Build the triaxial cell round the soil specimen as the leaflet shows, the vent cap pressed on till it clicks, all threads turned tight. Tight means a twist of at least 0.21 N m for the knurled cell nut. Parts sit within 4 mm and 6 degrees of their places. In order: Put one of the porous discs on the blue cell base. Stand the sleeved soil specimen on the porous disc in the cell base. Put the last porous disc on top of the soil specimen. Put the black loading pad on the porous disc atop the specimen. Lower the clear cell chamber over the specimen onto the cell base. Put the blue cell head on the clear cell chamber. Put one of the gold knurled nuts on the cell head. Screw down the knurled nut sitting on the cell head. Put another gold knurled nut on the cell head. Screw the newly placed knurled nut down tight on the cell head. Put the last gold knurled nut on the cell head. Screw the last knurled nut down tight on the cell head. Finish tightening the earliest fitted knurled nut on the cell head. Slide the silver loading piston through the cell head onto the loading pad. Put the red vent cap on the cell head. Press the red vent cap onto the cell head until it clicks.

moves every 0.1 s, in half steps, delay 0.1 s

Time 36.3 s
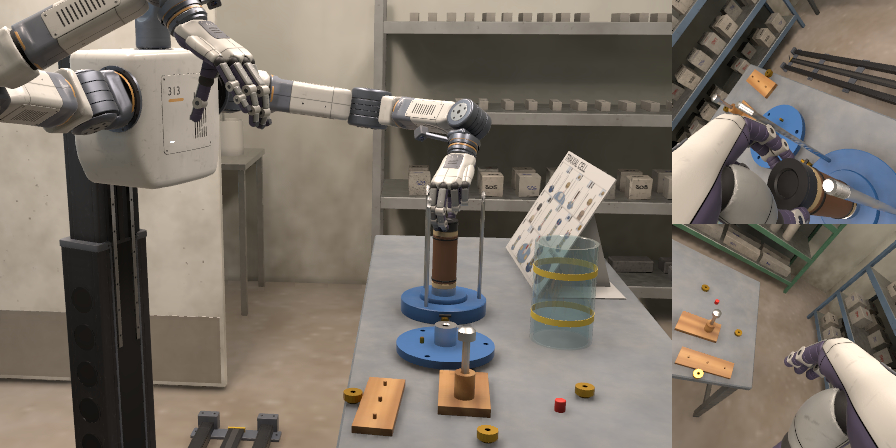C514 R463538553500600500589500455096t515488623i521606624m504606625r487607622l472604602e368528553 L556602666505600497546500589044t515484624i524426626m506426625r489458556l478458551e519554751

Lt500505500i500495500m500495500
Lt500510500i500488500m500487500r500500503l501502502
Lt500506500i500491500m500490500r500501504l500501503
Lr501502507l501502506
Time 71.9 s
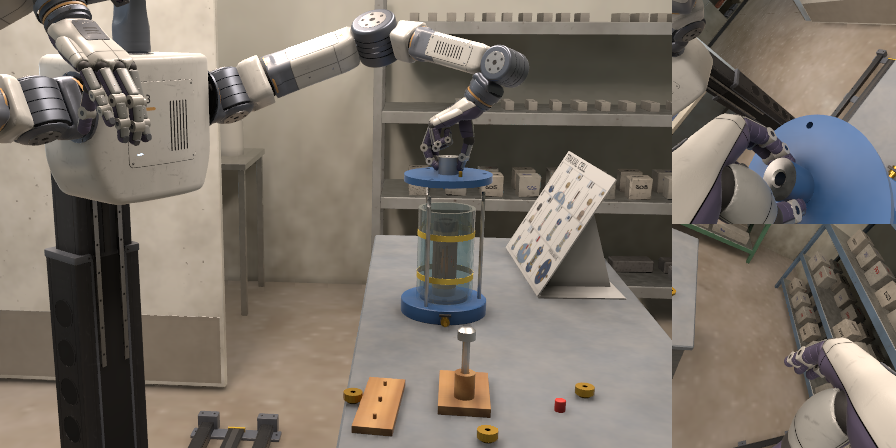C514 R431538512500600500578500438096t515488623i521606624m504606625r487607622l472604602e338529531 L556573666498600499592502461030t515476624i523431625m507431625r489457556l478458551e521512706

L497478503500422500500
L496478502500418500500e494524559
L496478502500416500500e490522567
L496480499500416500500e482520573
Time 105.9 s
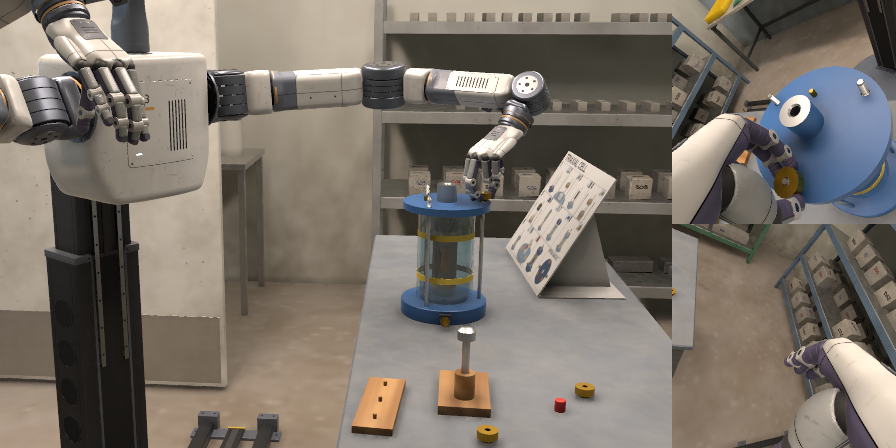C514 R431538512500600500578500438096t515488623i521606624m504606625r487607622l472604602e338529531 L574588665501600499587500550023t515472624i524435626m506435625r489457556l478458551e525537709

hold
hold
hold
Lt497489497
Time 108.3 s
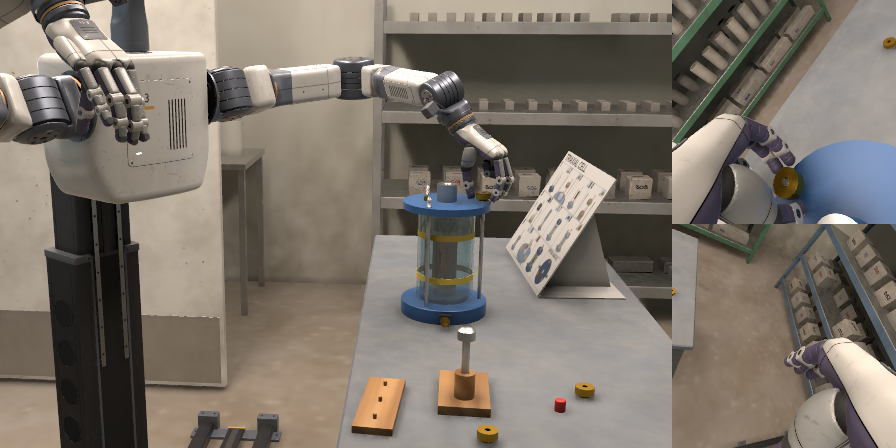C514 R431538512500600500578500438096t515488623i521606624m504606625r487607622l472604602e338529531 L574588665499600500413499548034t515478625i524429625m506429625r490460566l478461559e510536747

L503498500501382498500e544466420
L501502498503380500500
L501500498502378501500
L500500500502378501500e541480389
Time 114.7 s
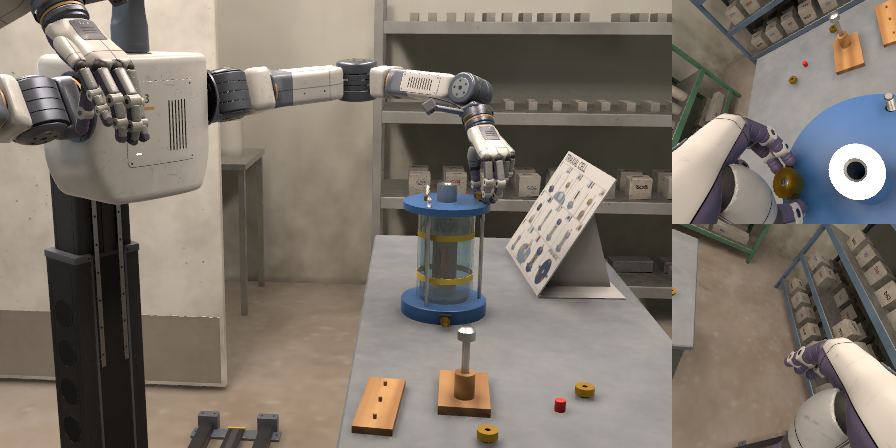C514 R430538512500600500578500438096t515488623i521606624m504606625r487607622l472604602e338529531 L574588665499600501467499594033t515477625i524429625m506429625r490460564l479461557e511537745

L500500500498406499500
L500500500498404499500
L501500498500402500500i500499500e513484480
L501500498500396500500
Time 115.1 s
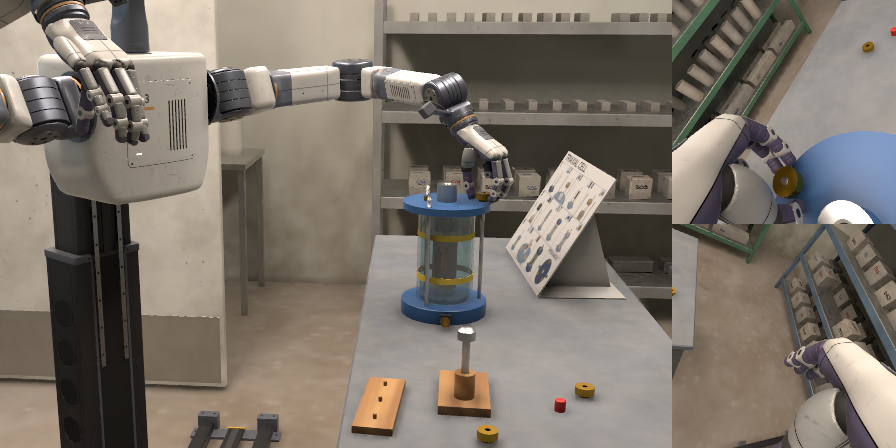C514 R430538512500600500578500438096t515488623i521606624m504606625r487607622l472604602e338529531 L574588665500600500415500552033t515477625i524429625m506429625r490460566l479461559e509537749

L503500500500388500500
L503500500501382498500e544474423
L503500500502378501500
L503500500502376501500e547470394
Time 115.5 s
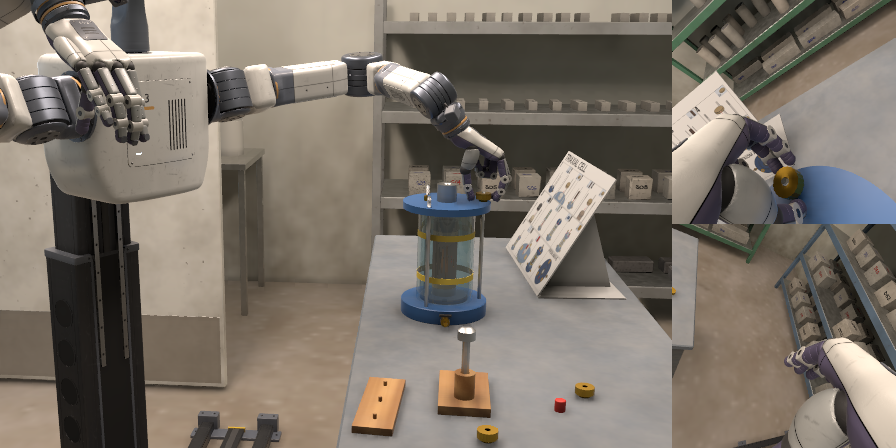C514 R431538512500600500578500438096t515488623i521606624m504606625r487607622l472604602e338529531 L574588665500600499401500483034t515477625i524428625m506429625r490460566l479461559e514533740

L500500500502376501500
L500500500503378500500
L497502500502378501500e530498393
L498502499500378503500e521488394
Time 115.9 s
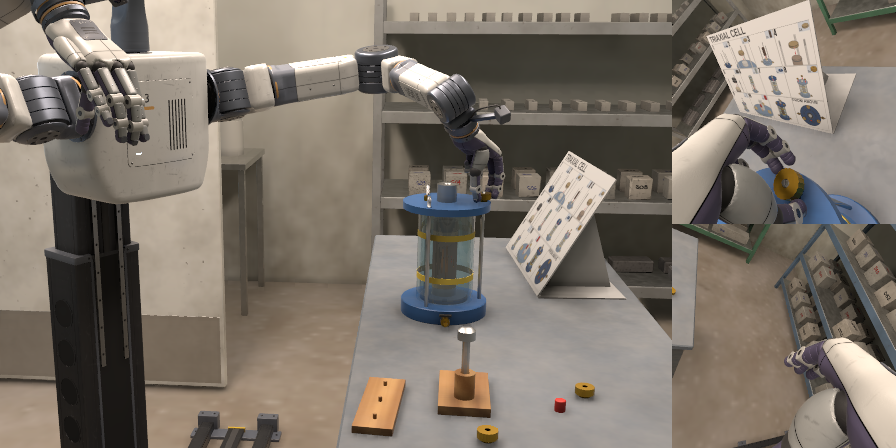C514 R431538512500600500578500438096t515488623i521606624m504606625r487607622l472604602e338529531 L574588665501600499442500418034t515477625i524428625m506429625r490460566l479461559e522529721

L498500499500378503500e513482398
L500498500502384501500t500494500i500505500m500505500e507486408
L500498500502396501500e503494423
L500500500500418500500i500505500m500505500
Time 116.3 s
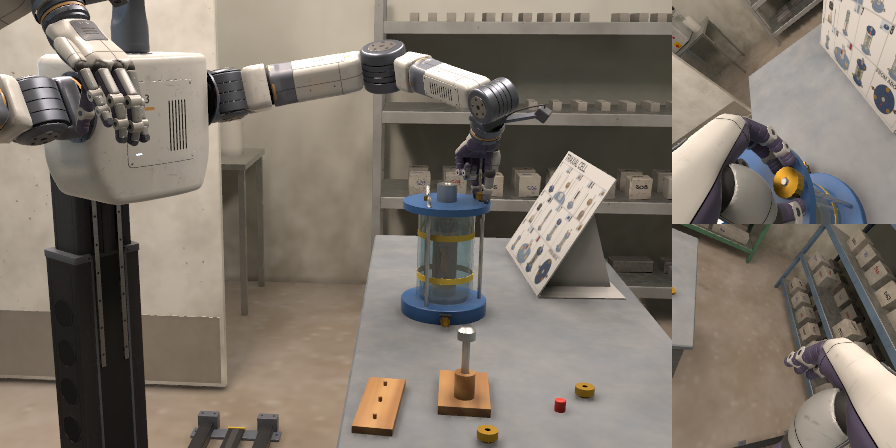C514 R431538512500600500578500438096t515488623i521606624m504606625r487607622l472604602e338529531 L574588665500600500515500401029t515475625i524431625m506431625r490460566l479461559e525527703

L500500500500444500500t500500499i500505500m501505500e500500462
L499502502500466500500t501497499i499501499m500502499
L500500500500484500500t502492498i499502499m500502498r500500499l500500499
L500500500500500500500t502487498i499503499m500504498r500500497l501500497
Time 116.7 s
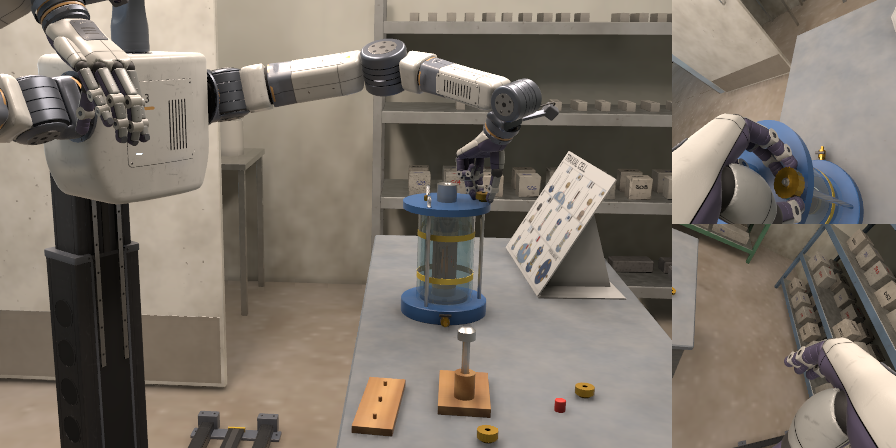C514 R431538512500600500578500438096t515488623i521606624m504606625r487607622l472604602e338529531 L574588665500600500549500413025t514474624i524434625m506434626r490460566l479461559e525527694

L500500500500520500500e498486506
L502500501500546500500t502490498r500500497
L500500503500580500500i499505499r500500497l501500498
L500500503500604500500t501493498i500504499l500500498
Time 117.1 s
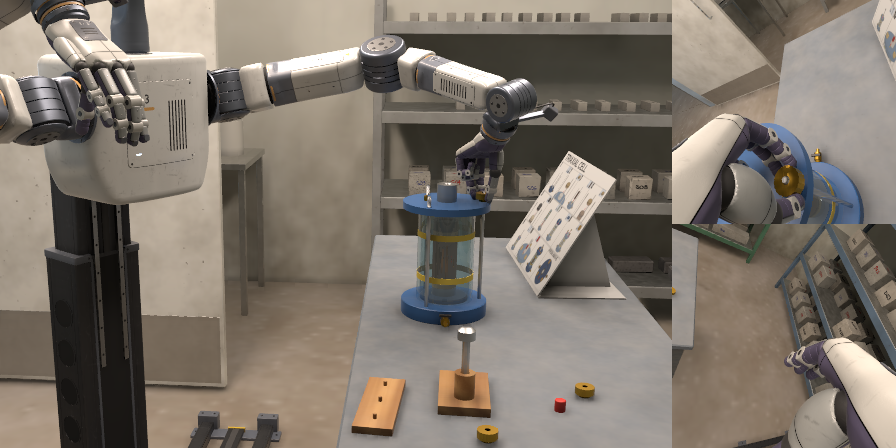C514 R431538512500600500578500438096t515488623i521606624m504606625r487607622l472604602e338529531 L574588665500600500539500408024t515472624i524433625m506434625r491460563l479461557e525525695

L502500501500616500500t500492498r500500497l500500498e487468577
L502500501500618500500t500490498i500505499r500500497l500500498
L502500501500618500500t500488497l500499498
L500502500500618500500m500504498r499499498l500499498e480518607
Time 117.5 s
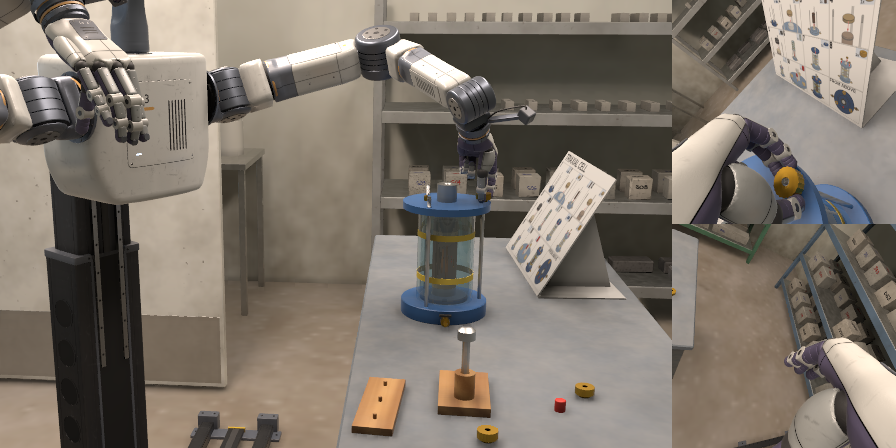C514 R430538512500600500578500438096t515488623i521606624m504606625r487607622l472604602e338529531 L574588665500600500460500408024t515473625i524434625m506434625r491460559l479461554e523520708

L502502501500618500500e476540616
L502500501500618500500l500499499
L502500501500618500500m500505499r500499499l500499499
L502500501500618500500
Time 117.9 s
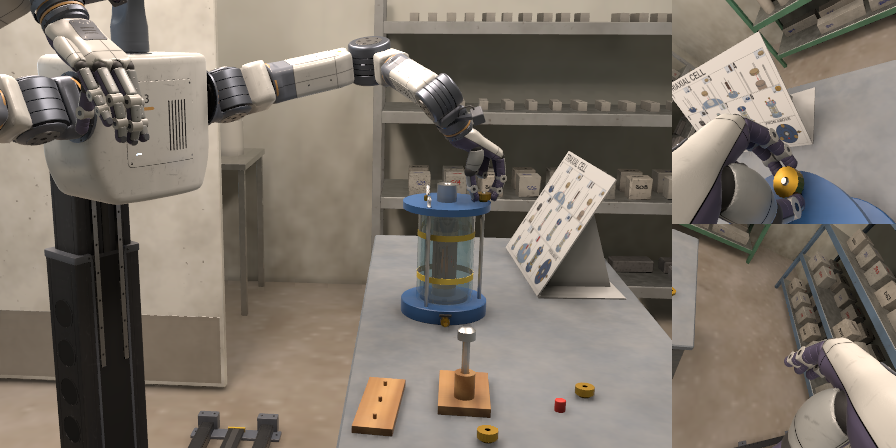C514 R430538512500600500578500438096t515488623i521606624m504606625r487607622l472604602e338529531 L574588665500600500407500462023t515472624i524434625m506434625r490459557l478459552e518525729

L502500501500618500500e455534587
L503500500497614500500r500499499l500499499
L501500498497608500500
L501500498497598500500
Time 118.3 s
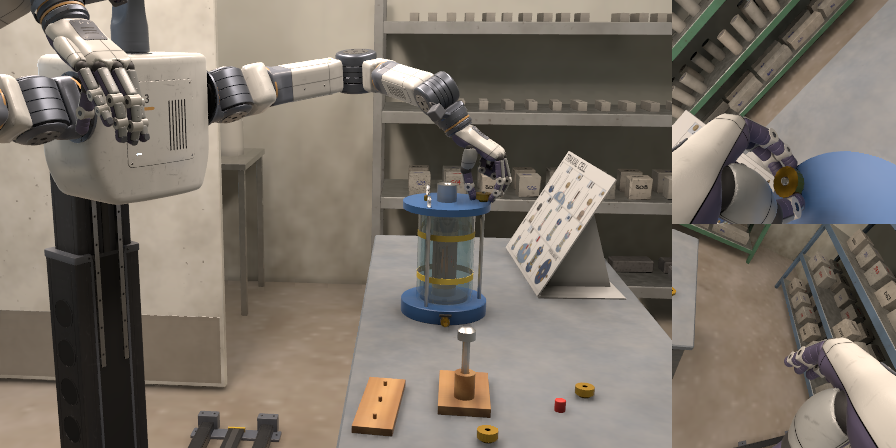C514 R431538512500600500578500438096t515488623i521606624m504606625r487607622l472604602e338529531 L574588665500600500407499536023t515472624i524434625m506434625r490458556l478458551e511532745

L501500498500594500500
L501500498500590500500
L501500498500590500500
L501500498500592500500
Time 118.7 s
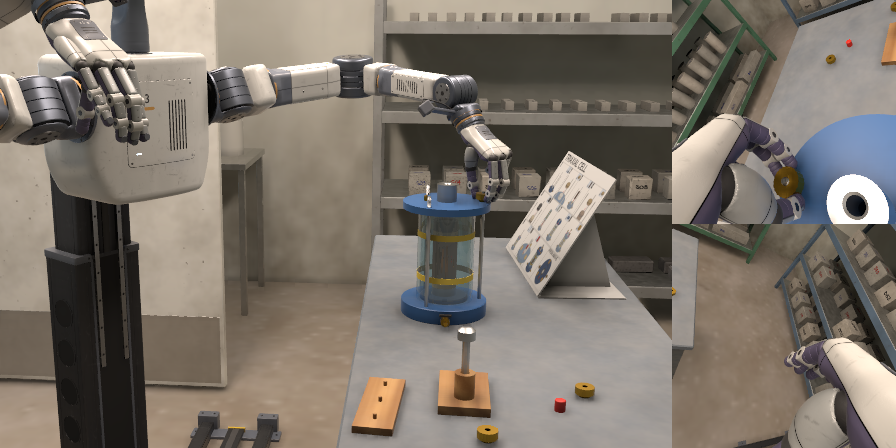C514 R431538512500600500578500438096t515488623i521606624m504606625r487607622l472604602e338529531 L574588665499600500443499582023t516472624i524434625m506434625r490458556l478458551e509535748

L501500498500596500500e528508459
L501502498500602500500
L500502497500610500500
L500500497500618500500
